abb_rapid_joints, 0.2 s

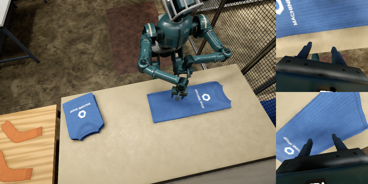R joints 91 21 -89 74 -91 91 73, 553 -101 941, 4 -1 -100, -36 -93 -1, 66. L joints 85 16 -80 105 -95 100 68, 386 -2 946, 4 0 -100, -35 -94 -1, 66. Torso joints 355. Base. Camera 977 -443 2015, -44 4 -90, 19 98 -5
T_ROB_R: MoveAbsJ [91.4,21.5,-88.8,73.7,-91.4,91.1,73.1], vmax, fine, tool0;
T_ROB_R: g_MoveTo 66.3;
T_ROB_L: MoveAbsJ [84.5,15.6,-80.0,105.3,-95.1,99.5,68.2], vmax, fine, tool0;
T_ROB_L: g_MoveTo 66.3;
Set_torso [355.3];
Set_base [0.0,0.0,0.0];

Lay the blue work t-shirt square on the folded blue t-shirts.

T_ROB_R: MoveAbsJ [91.0,18.3,-88.7,68.5,-90.7,91.4,67.3], vmax, fine, tool0;
T_ROB_L: MoveAbsJ [84.3,12.3,-80.1,101.9,-94.6,99.7,72.0], vmax, fine, tool0;
Set_base [0.1,0.0,0.0];
